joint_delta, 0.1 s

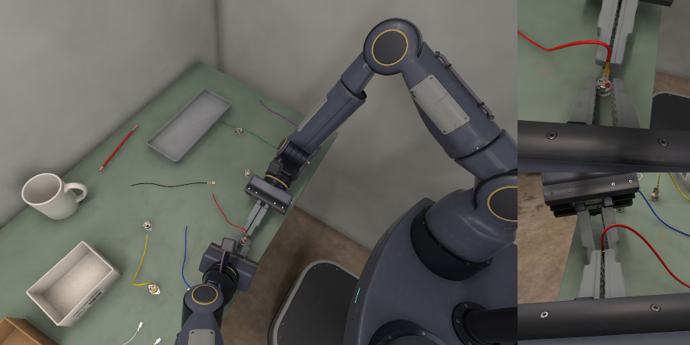R joints 7 68 7 96 69 51 22, 453 60 891, -3 96 -28, 100 3 0, 2. L joints 45 61 39 108 -5 22 81, 451 89 867, 13 -77 -63, -99 -17 0, 15. Torso joints 571. Camera 359 269 1548, 21 -47 -86, -84 -53 8

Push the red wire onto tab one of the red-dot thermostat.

R499500497499498498501498 L499500499500500500500485
